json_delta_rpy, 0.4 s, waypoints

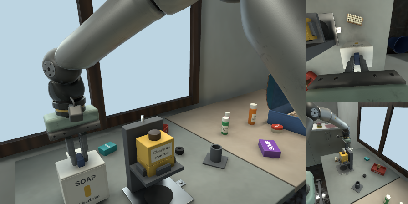R 512 273 132, 0 0 -100, -2 100 0, 15. Camera 38 348 413, 81 -50 -31, -54 -84 -4

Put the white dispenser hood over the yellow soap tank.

{"arm": {"position": {"x": -37.8, "y": -4.1, "z": 89.7}, "grip": 0.09}}
